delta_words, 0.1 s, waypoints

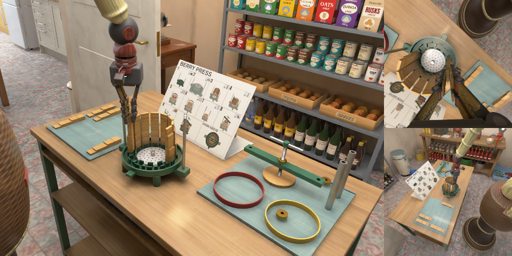R -181 468 911, 0 100 6, -100 0 3, 7. Base. Camera 678, 2 48 88, 100 -4 0

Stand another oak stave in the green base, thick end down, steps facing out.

R down 2 away 1 close 7 B500500500
